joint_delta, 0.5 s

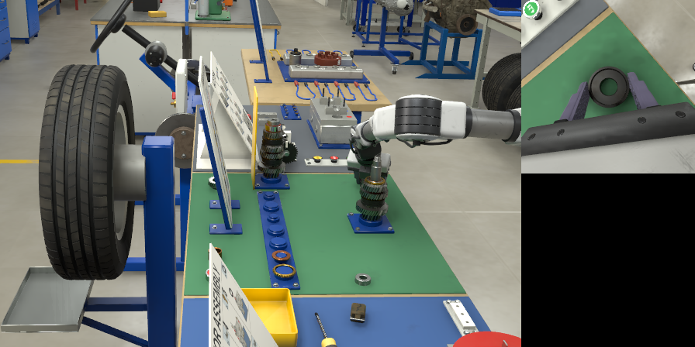R joints -10 98 114 105 63 35 40, 560 -414 18, -26 -52 -82, -90 45 1, 59. Torso joints 686. Base. Camera 1024 1284 748, -8 -92 -38, -100 7 4

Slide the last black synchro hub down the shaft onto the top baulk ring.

R486532479517470514503490
